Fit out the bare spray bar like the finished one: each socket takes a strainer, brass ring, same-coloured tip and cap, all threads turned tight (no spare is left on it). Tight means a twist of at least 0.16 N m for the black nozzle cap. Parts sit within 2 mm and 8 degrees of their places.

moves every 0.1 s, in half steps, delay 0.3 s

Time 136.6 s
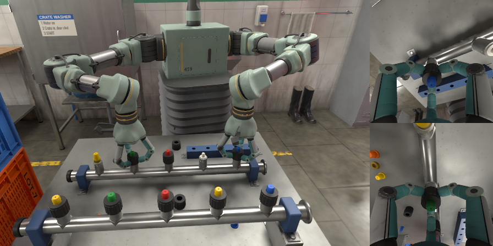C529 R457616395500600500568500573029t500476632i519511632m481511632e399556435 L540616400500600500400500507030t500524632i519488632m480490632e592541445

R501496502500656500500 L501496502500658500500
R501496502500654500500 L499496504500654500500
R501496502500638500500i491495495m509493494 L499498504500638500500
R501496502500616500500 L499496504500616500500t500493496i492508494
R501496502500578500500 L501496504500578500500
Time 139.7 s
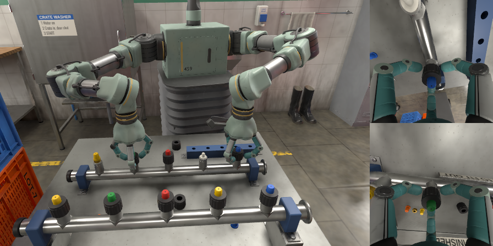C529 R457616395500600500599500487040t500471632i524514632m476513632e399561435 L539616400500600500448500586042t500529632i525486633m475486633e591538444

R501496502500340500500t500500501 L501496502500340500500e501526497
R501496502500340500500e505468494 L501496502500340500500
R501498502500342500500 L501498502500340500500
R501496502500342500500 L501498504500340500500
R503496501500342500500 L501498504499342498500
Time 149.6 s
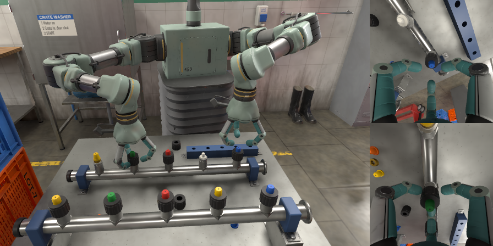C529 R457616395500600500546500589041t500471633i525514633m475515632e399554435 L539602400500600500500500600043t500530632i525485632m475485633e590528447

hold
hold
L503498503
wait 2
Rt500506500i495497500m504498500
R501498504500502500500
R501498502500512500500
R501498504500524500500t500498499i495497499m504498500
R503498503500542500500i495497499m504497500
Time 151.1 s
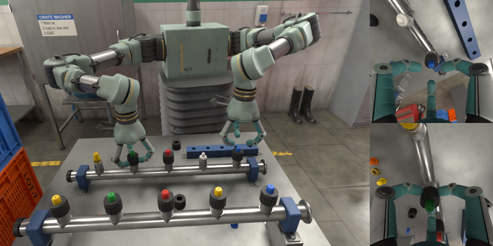C529 R457616395500600500568500573032t500474632i519511632m480513632e399556435 L539602400500600500500500600043t500530632i525485632m475485633e591528447

R503496501499608503500t500505498i491498495m506493496
R501496502499590503500t500506497i489501495m505489495
R500496500500562500500t500507497i489500495m505487495
R498498501500534500500t500507496m504485494
Ri490500496m502484495 L501498502
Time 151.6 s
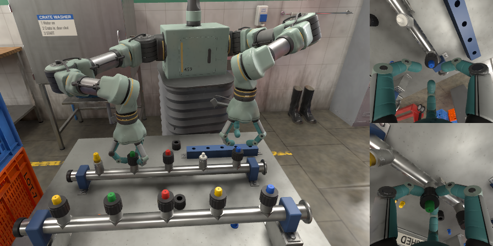C529 R457616395500600500600500506029t500475632i518507631m485518631e399560435 L539602400500600500500500600043t500530632i525485632m475485633e590528447

Rt500508496i490501496m502483495
hold
Ri491502496m501482494
Rt500506497i494500498m503488496 L497498505500496500500t500503501i503499501m497498501
Rt500502499i498500499m501496499 L486496515500474500500
Rt500499500i501500500m499500500 L471498528500446500500m497499500
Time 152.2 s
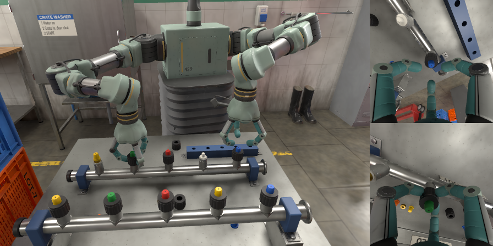C529 R458616396500600500600500496029t500475632i517507631m485518631e399561435 L540602400500600500500500600043t500530632i525485632m475485633e590528447

Rt500497500i502501500m498501500 L451506545500414500500e491522490
Rt500496500i502502500m496501500 L435516559500392500500e485534486
Rt500495500i503502500m496501500 L420530572500380500500
Rt500498500i506505500m494499501 L412538580498376501500
R503492503i506506501m494497501 L408544586498374501500
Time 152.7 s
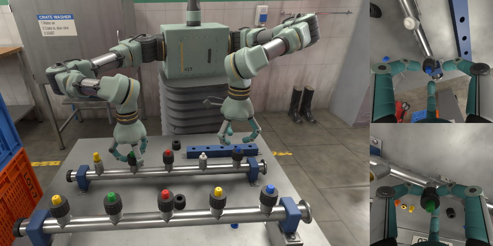C529 R457616395500600500600500495034t500472632i520509631m483520631e399560435 L533603405500600500464500593049t500532633i527484633m472484633e589530446

R503478503i504505501m495496501 L405548589499374503500
R503462503i501502501m497497501 L401550590501374502500
R503438501m498498500 L399556591501372502500
R503418501 L397558592500370500500
R498398488500498500500m499499500 L399558593500364500500
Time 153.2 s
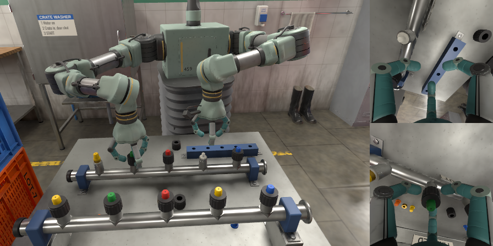C529 R457614395500600500600500495043t500470632i526515632m476516632e399559435 L515612421500600500407500536049t500532633i527484633m472484633e581539441

R492386467500492500500 L401556590498358501500e415596491
R484410438500484500500 L411550583498362501500
R477464409500474500500 L426542570498376501500
R472526391500470500500 L447530551501404502500
R471574388498466501500 L469518529
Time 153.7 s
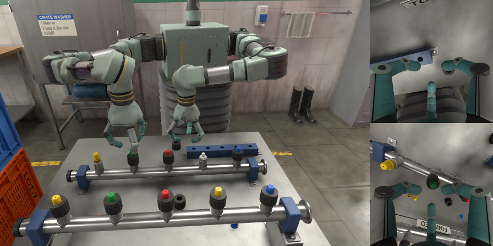C529 R456597391500600500600500499043t500470632i526514633m475515632e401549433 L495623437501600500413500450049t500532633i527484633m472484633e565555439

R470600392498466501500 L487506512501470502500
R472616400498466501500
R475618407498466501500
R476616417498466501500 L501498504500500500500
R480602431496468501500 L501498504
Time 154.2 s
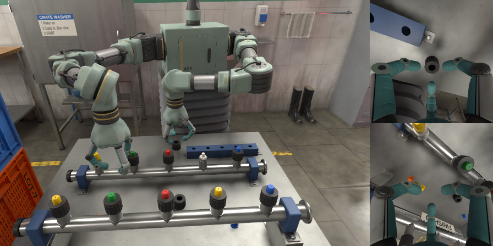C529 R451608369501600501598499520043t500470632i525514633m475515633e410552427 L488627443500600500442500419049t500532633i527484633m472484633e558563439

R485584446496470501500
R489560466496478501500
R495534483
R498514494498494501500
hold
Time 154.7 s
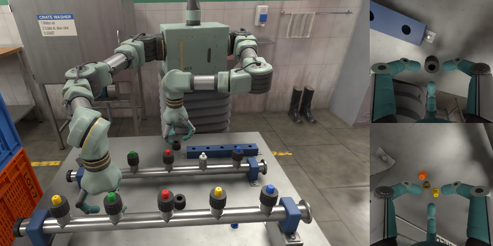C529 R446628355500600500591500541043t500470632i525514633m475515633e422561422 L488627443500600500442500419049t500532633i527484633m472484633e558563439

hold
hold
hold
R501522504t500506500i496498500m504497500 L501524502t500495499i496502499m505502499
R501544504 L501546502
R501554504i496498500m504497500 L501556502i495503500m504502500
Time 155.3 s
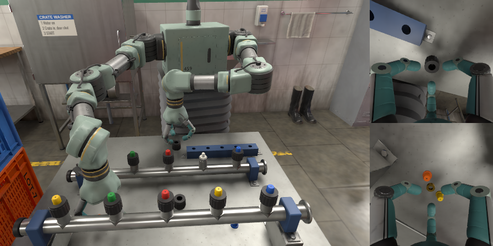C529 R446630354500600500591500542043t500470632i525514633m475515633e424562422 L488627443500600500442500419049t500532633i527484633m472484633e558563439

R503544501t500503500i496498500m504498500 L503546501t500495500i496502500m504502500
Rt500502500i496498500m504498500 L503526501t500494500i496502500m504502500
R503510503500500500500t500502500i496498500m504498500 L503512503i495503500m504503500
Rt500503500i496498500m504498500 Lt500497500m504503500
Rt500503500i496498500m504498500 L501498502t500502500i499501500m501500500
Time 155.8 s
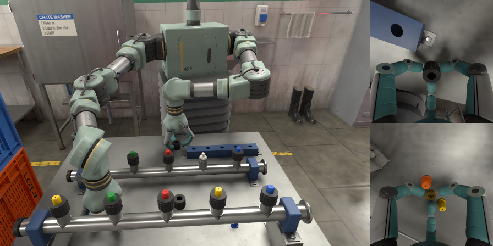C529 R446638354500600500591500542029t500477632i520511632m481511632e426567421 L488636443500600500442500419035t500525633i522487633m478487633e558568440

Rt500503500i496498500m504498500 L504482501t500499498i496502497m505502497
Rt500503501i496498501m504498501 L510462499t500495497i492505495m508504495
Rt500503501i497498501m504498501 L534438493t500493496i489506493m510506493
R500498506t500499501i501500501m500500501 L563422486i490505494m509505495
R500482506501504502500t500501498i497498497m503498497 L596412478
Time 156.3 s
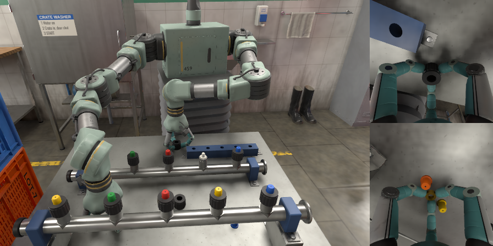C529 R447638354500600500591500542018t500481632i514509632m486508632e427567421 L489634443500600500442500419030t500523632i520489632m480489632e558567440

R500458506501506502500t500504496i493496494m507496494 L621410472
R507418508500512500500t500507495i490494492m510494492 L637410469
R514384512500514500500i491495494m509495494 L645414468
R533358525500516500500t500506497m508495495 L650416469e642442539
R552346538500516500500 L652422469
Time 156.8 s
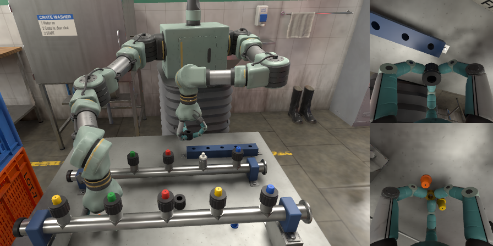C529 R446634354500600500592500540015t500482631i513508631m488507631e425564421 L506619439500600500442500419029t500523631i519489632m480489631e576555440

R579354557500518500500 L654424468
R600370571500518500500 L653426466
R622400585500518500500 L653426466
R637426595502516499500 L651430467
R646452603502516499500 L645434468
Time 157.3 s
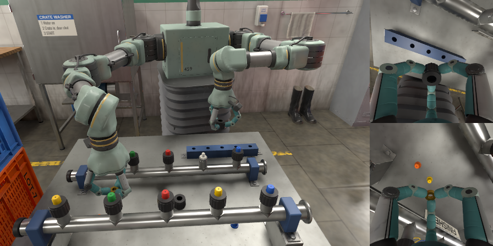C529 R457607361500600499596500529015t500482631i513508631m488507631e420550422 L535604432500600500442500419029t500523631i519489632m480489631e604543449

R651474605502518499500 L634442472
R653494605500518500500 L612452477
R651508605500518500500 L587462483
R643518599500518500500 L555474489
R627524590502518499500
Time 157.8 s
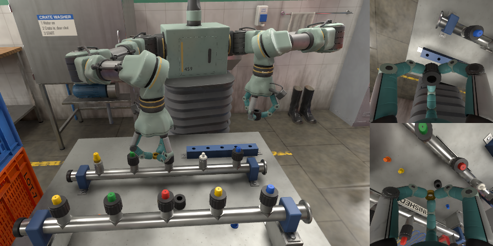C529 R488598382500600499599500517015t500482631i513508631m488507631e427547420 L564591425499600500442500419029t500523631i519489632m480489631e622534464

R605526574502516499500
R581522558501512497500
R550514539499508498500
hold
hold
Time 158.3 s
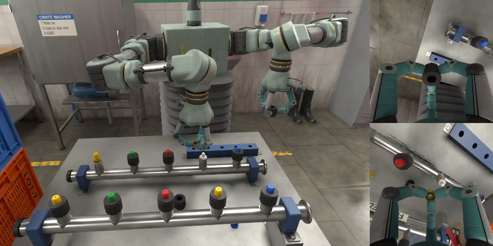C529 R509602396499600500600501507015t500482631i513508631m488507631e442552416 L570589424500600500442500419029t500523631i519489632m480489631e625532467

R501498504
Lm508506495
hold
hold
Ri492494494
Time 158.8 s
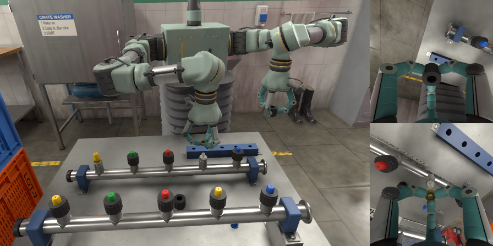C529 R512603399500600500600500505015t500482631i513508631m488507631e445554416 L569589424500600500442500419029t500523631i519489632m480489631e625532467

R498498501
R496500499 L496498501
hold
Li492506495
hold
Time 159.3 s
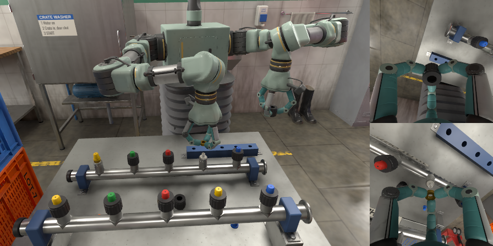C529 R512603398500600500600500505015t500482631i513507631m488507631e445554416 L569589424500600500442500419029t500523631i519489631m480490631e625532467

hold
R501516502
R503532503
R503542503
R503542501
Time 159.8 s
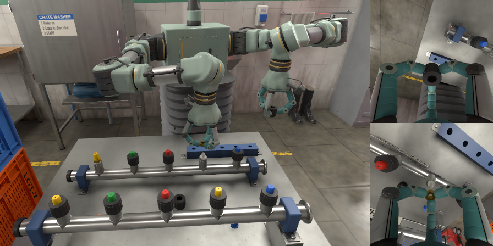C529 R512604398500600500600500505015t500482631i513507631m488507631e444554416 L569589424500600500442500419029t500523631i519490631m480490631e625532467

R501536502
R499530503
R499524503500500500500
R498518501
hold
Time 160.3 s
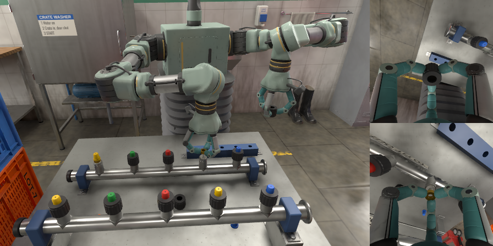C529 R513612398500600500600500505015t500482631i513507631m488507631e445560416 L569589424500600500442500419029t500523631i519490631m480490631e625532467

R499506503
hold
hold
R499498503
hold
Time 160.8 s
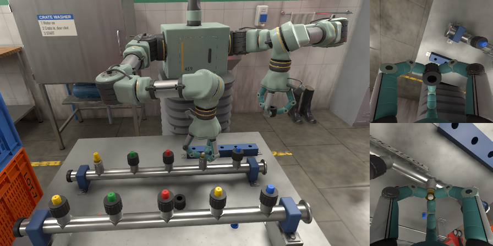C529 R513615398500600500600500505015t500482631i513507631m488507631e445561416 L569589424500600500442500419029t500523631i519490631m480490631e625532467

hold
Rt500505498i494495496m506496496
Rt500502499i498498499m502499499
Rt500499500i501500500m499500500
Rt500498500i502501500m498501500
Rt500496500i503502500m497502500
R499494503500498500500t500496500i504502500m496502500
R499476503500496500500t500493501i507504501m492505501
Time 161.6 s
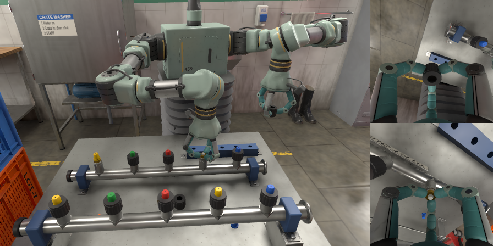C529 R513615398500600500600500505017t500481631i514508631m487507632e445561416 L569589424500600500442500419029t500523631i519490631m480490631e625532467

R496454499500492500500t500496501i506504501
R480426490500486500500
R458410474500480500500
R422420445500478500500i501501500
R389448422500476500500
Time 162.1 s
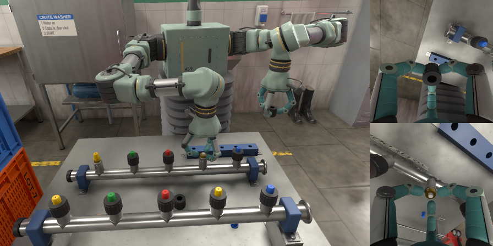C529 R512611398500600500600500508033t500474632i521512632m479512632e444558416 L569589424500600500442500419029t500523631i519490631m480490631e625532467

R365486405500476500500
R354518397500476500500
R352542398500476500500
R355560399500476500500
R360574404498476501500
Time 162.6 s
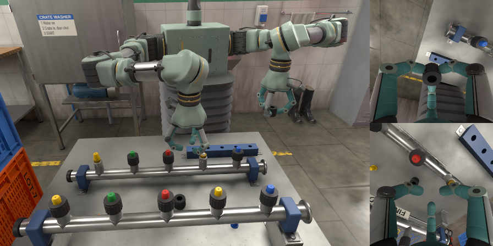C529 R492601383500600500597500524035t500474632i522513632m478513632e432549418 L569589424500600500442500419029t500523631i519490631m480490631e625532467

R365584406498476501500
R377590415498476501500
R393590427498476501500
R418584446498478501500
R445572465498482501500
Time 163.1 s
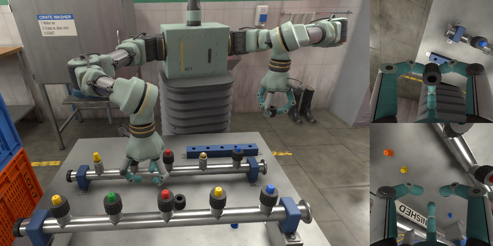C529 R466615363500600501592499539035t500474632i522513632m478513632e424554421 L569589424500600500442500419029t500523631i519490631m480490631e625532467

R469548483
hold
Lm508506496
hold
hold
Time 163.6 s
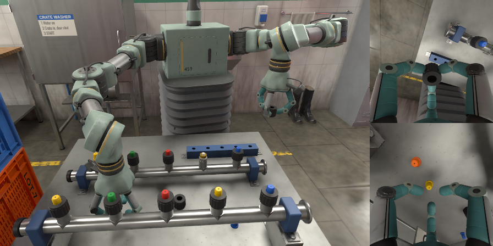C529 R454629356500600500587499549035t500474632i522513632m478513632e426561420 L569589424500600500442500419029t500523631i519490631m480490631e625532467

hold
hold
hold
R503496503
hold
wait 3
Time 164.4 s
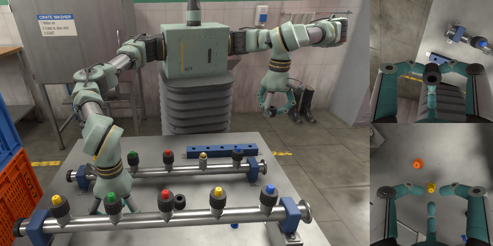C529 R454629355500600500587500549035t500474632i522513632m478513632e427561420 L569589424500600500442500419029t500523631i519490631m480490631e625532467

R501522504t500505500i496497500m504498500
R501544504
R499552504t500505500m504497500
R499542503t500503500i496498500m504497500
Rt500503500i496498500m504497500
R501510504t500503500i496498500m504498500
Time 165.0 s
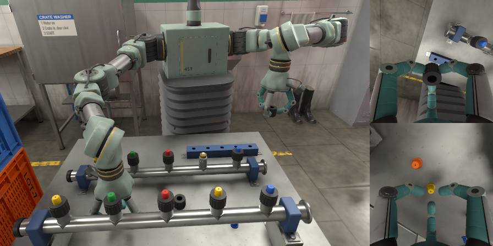C529 R455633356500600500587500549028t500478632i519511632m481511632e428564420 L569589424500600500442500419029t500523631i519490631m480490631e625532467

Rt500503500i496498500m504498500
Rt500504500i496498500m504498500
Rt500504500i496498500m504498500
R501494504t500504500i496497500m504498500
R501478504t500501499i497498498m503498498
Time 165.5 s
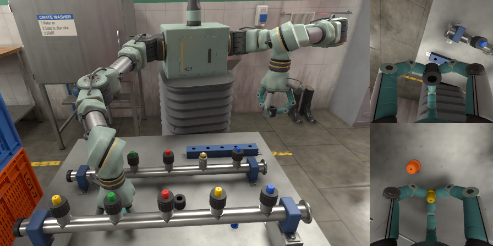C529 R455637355500600500587500549017t500483633i514508632m486508633e428566420 L569589424500600500442500419029t500523631i519490631m480490631e625532467

R504458507t500503497i495497496m505497496
R521430519i494497494m506496494
R543410535t500504497
R570400555t500505497i493496495m507496495e484456501
R593398573t500506496i492496495m508495494e493460498
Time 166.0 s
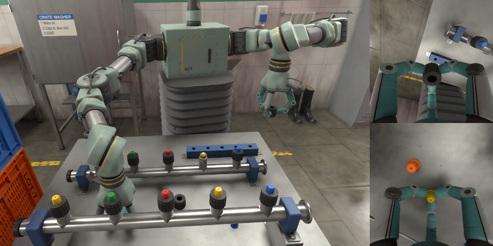C529 R455634356500600500587500549014t500484633i513507633m487507633e427563421 L569589424500600500442500419029t500523631i519490631m480490631e625532467

R611406586m509495494
R620414592t500507496i491495494
R627426596t500507495i490495493m510494492
R630434599
R633442600t500508495i489494492m511493492
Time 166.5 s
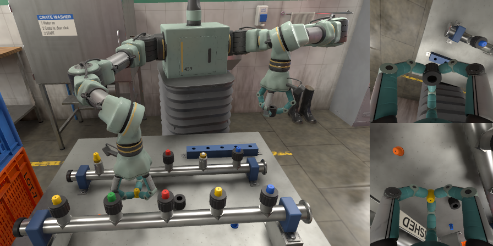C529 R470616367500600500587500549015t500484633i513507633m487507633e424555421 L569589424500600500442500419029t500523631i519490631m480490631e625532467

R633446602
R628456598
R617468591
R595484575
R573496557
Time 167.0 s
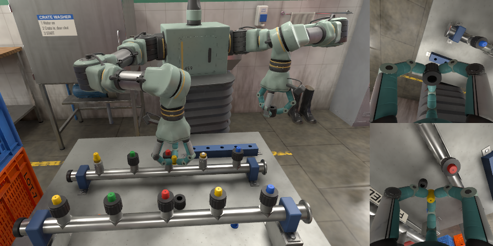C529 R496605386500600500587500549014t500484633i513507633m487508633e434550418 L569589424500600500442500419029t500523631i519490631m480490631e625532467

R543502537
R521502521
hold
hold
hold
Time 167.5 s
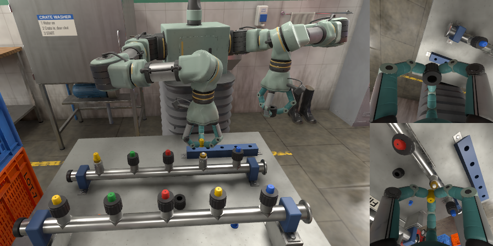C529 R512602398500600500587500549014t500484633i513507633m487508633e444551416 L569589424500600500442500419029t500523631i519490631m480490631e625532467

hold
hold
R498498501
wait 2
R496518501
R496534501
R497544503
R497542503
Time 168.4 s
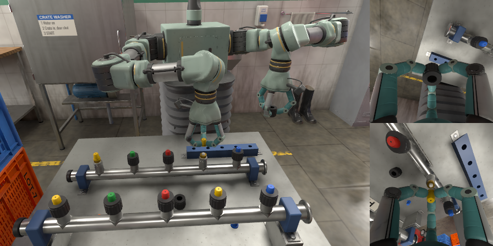C529 R512603398500600500587500549014t500484633i513507633m487508633e444551416 L569589424500600500442500419029t500523631i519490631m480490631e625532467

R499532503i488495492m510492492
R499524503
hold
hold
hold
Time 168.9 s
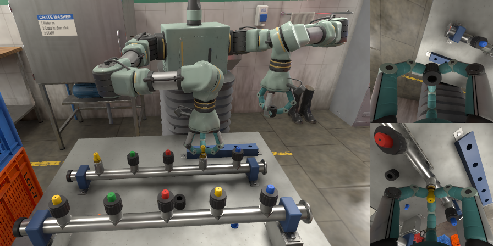C529 R512611398500600500587500549014t500484633i513508632m487507633e444556416 L569589424500600500442500419029t500523631i519490631m480490631e625532467

hold
R498498501500498500500t500504498i494497497m506496496
Rt500501500i499500500m501500500
Rt500498500i501501500m499501500
Rt500497500i503502500m497502500
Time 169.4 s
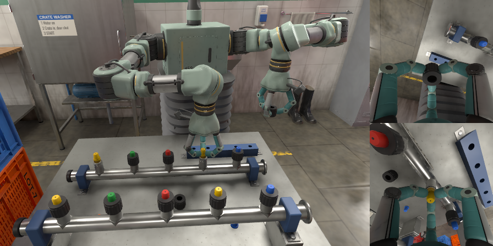C529 R512612398500600500587500549014t500484633i512508633m487507633e444557416 L569589424500600500442500419029t500523631i519490631m480490631e625532467

Rt500495500i504502500m496502500
R499494503t500492500i508504500m492505500
R499476503t500486500i513507500m487508500
R498452501
R493418492t500493500
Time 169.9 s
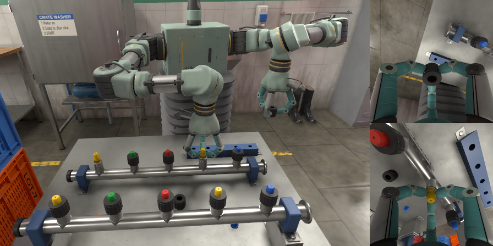C529 R512612398500600500587500550027t500477633i518511633m481510633e444557416 L569589424500600500442500419029t500523631i519490631m480490631e625532467

R482402476500496500500
R459432444500472500500
R436486411500442500500i501500500
R424548392500406500500
R424592392500380500500
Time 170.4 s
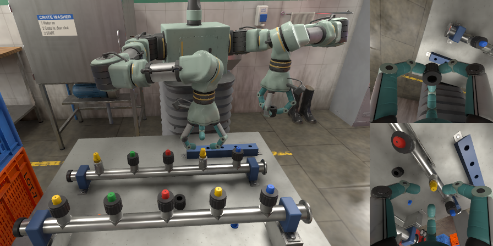C529 R510599395500600500585500553048t500467633i527516633m472516633e443547416 L569589424500600500442500419029t500523631i519490631m480490631e625532467

R432616406498360501500
R444624423497352499500
R460612446497360499500
R473594467497380499500
R486562483498418501500
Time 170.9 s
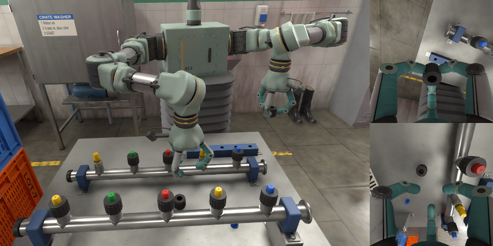C529 R497614375500600501526499597049t500468633i528516633m472516633e439551417 L569589424500600500442500419029t500523631i519490631m480490631e625532467

R492534494498454501500
Lt500493496i493505496
hold
R499498503500498500500
hold
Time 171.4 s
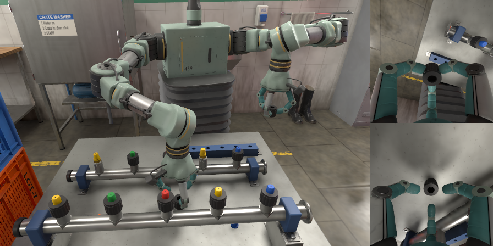C529 R493627370500600500472500596049t500468633i528516633m472516633e441556417 L569589424500600500442500419029t500523631i519490632m480490631e625532467

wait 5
R499496504
hold
hold
hold
R499524503t500505500i496498500m504497500 L479500494500472500500
R501548502 L457502484499440498500
R501558502i495497500 L423508468499400498500
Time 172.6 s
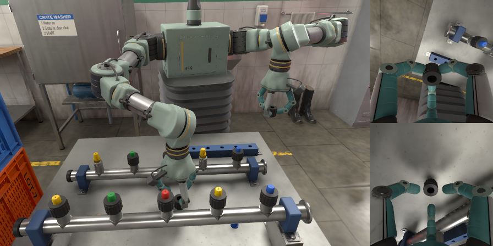C529 R493627371500600500471500596049t500468633i528516633m472516633e440556417 L569589424500600500442500419029t500523631i519490632m480490631e625532467

R501546502t500503500i495497500m505497500 L395512454499372498500
R499526503t500507500i495497500m505498500 L367514444500354500500
R499512503t500506500i495497500m505498500 L347516435498346501500
Ri495497500m505497500 L335518431498344501500e343554409
R499496504500496500500t500499499i497498498m503498498 L331520430498342501500
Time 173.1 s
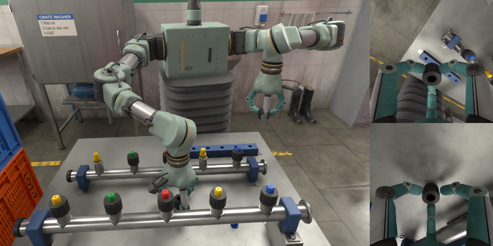C529 R493636370500600500471500596035t500474633i521512633m478512633e442561417 L555591417501600500499500400029t500523631i519490632m480490631e613535456

R499480503500480500500t500502497i493496495m507495495 L338520434498342501500
R497456503500456500500t500506495i489494492m511494492 L353518440498344501500
R489420506500428500500t500508495m511494493 L377514451498360501500
R478390511500406500500t500507496i490495494 L407510465498382501500
R454370521500392500500i490495495 L441504479498422501500
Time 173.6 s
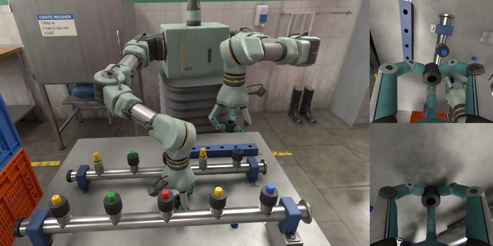C529 R493635370500600500466500594031t500476632i520511632m480511632e441560417 L527595405501600501581500441029t500523631i519490632m480490631e582544441

R426362532500386500500m510494495 L472500490498456501500
R396372542500384500500
R373388549500384500500
R356412554502382499500
R346430557502382499500 L501498504
